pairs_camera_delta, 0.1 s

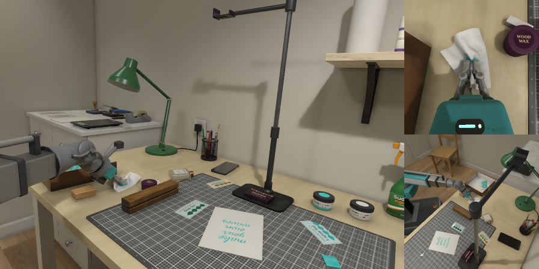R -277 161 831, 36 56 74, 84 15 -52, 3. Camera 358, 6 -98 -20

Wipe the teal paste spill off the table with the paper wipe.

position x=-1 y=+1 z=-4 rotation rx=+0.0 ry=+0.0 rz=+0.1 grip=+2
